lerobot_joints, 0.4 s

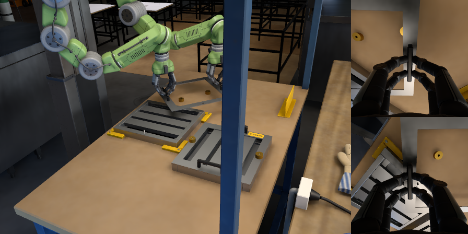R joints -38 -14 41 87 118 151 108, 366 32 96, 0 2 -100, 68 74 1, 5, tips 19 -9 146, 18 12 146, -18 11 146, -18 -10 146. L joints 2 13 23 75 121 146 -14, 544 219 97, 0 0 -100, 69 73 0, 5, tips 18 11 146, 18 -10 146, -18 -10 146, -18 11 146. Torso joints 813. Base. Camera 1050 -1099 709, -43 76 -49, 88 46 -5
{"right_j1.pos": -38.4, "right_j2.pos": -13.7, "right_j3.pos": 41.1, "right_j4.pos": 87.3, "right_j5.pos": 117.8, "right_j6.pos": 151.3, "right_j7.pos": 108.5, "right_grip.pos": 4, "right_thumb_x.pos": 18.6, "right_thumb_y.pos": -9.4, "right_thumb_z.pos": 146.2, "right_index_x.pos": 18.4, "right_index_y.pos": 11.8, "right_index_z.pos": 145.8, "right_middle_x.pos": -18.4, "right_middle_y.pos": 11.5, "right_middle_z.pos": 146.0, "right_ring_x.pos": -18.4, "right_ring_y.pos": -9.9, "right_ring_z.pos": 146.0, "left_j1.pos": 2.4, "left_j2.pos": 13.0, "left_j3.pos": 23.1, "left_j4.pos": 75.4, "left_j5.pos": 121.3, "left_j6.pos": 145.7, "left_j7.pos": -14.1, "left_grip.pos": 4, "left_thumb_x.pos": 18.5, "left_thumb_y.pos": 11.2, "left_thumb_z.pos": 146.0, "left_index_x.pos": 18.4, "left_index_y.pos": -10.0, "left_index_z.pos": 146.0, "left_middle_x.pos": -18.4, "left_middle_y.pos": -9.9, "left_middle_z.pos": 145.8, "left_ring_x.pos": -18.4, "left_ring_y.pos": 11.3, "left_ring_z.pos": 146.4, "t1.pos": 813.1, "forward.pos": 0.0, "left.pos": 0.0, "turn_left.pos": 0.0}

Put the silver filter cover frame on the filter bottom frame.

{"right_j1.pos": -36.5, "right_j2.pos": -22.7, "right_j3.pos": 42.3, "right_j4.pos": 95.9, "right_j5.pos": 115.0, "right_j6.pos": 154.6, "right_j7.pos": 116.3, "right_grip.pos": 0, "right_thumb_x.pos": 18.6, "right_thumb_y.pos": 17.0, "right_thumb_z.pos": 130.7, "right_index_x.pos": 18.4, "right_index_y.pos": -24.5, "right_index_z.pos": 122.4, "right_middle_x.pos": -18.4, "right_middle_y.pos": -25.6, "right_middle_z.pos": 121.7, "right_ring_x.pos": -18.4, "right_ring_y.pos": 26.3, "right_ring_z.pos": 121.8, "left_j1.pos": -7.0, "left_j2.pos": 15.0, "left_j3.pos": 22.1, "left_j4.pos": 73.6, "left_j5.pos": 123.3, "left_j6.pos": 143.8, "left_j7.pos": -15.0, "left_grip.pos": 0, "left_thumb_x.pos": 18.5, "left_thumb_y.pos": -15.9, "left_thumb_z.pos": 129.8, "left_index_x.pos": 18.4, "left_index_y.pos": 26.9, "left_index_z.pos": 122.0, "left_middle_x.pos": -18.4, "left_middle_y.pos": 25.3, "left_middle_z.pos": 121.9, "left_ring_x.pos": -18.4, "left_ring_y.pos": -26.7, "left_ring_z.pos": 121.4, "t1.pos": 814.7, "forward.pos": 0.0, "left.pos": 0.0, "turn_left.pos": 0.0}
